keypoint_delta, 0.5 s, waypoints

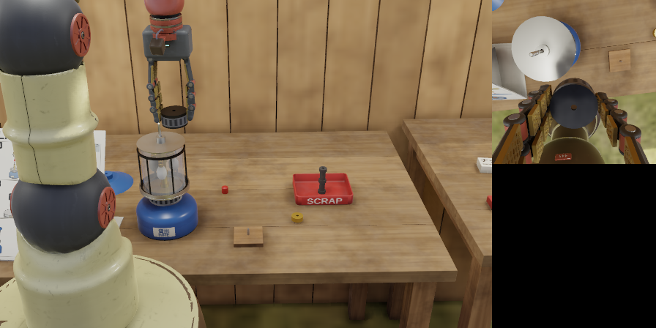R -160 491 1142, 1 100 0, 100 -1 -8, 54. Base. Camera 825, -1 48 88, 100 1 0

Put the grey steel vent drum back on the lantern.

R457488564504498500487500501 B500500500
